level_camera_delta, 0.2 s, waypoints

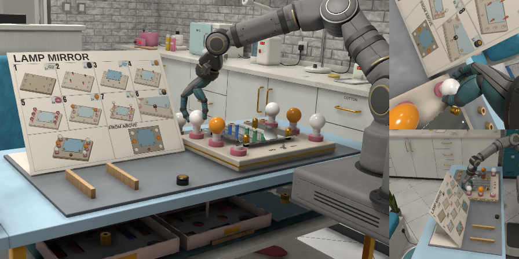R 17 294 1329, 23 96 -14, -82 27 50, 34, tips 12 15 104, 20 61 105, 5 62 105. Base. Camera 1234, 1 24 97, 100 -4 0

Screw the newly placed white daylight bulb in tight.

R502499501501579501486t502518496i498489497m500490497 B500500500
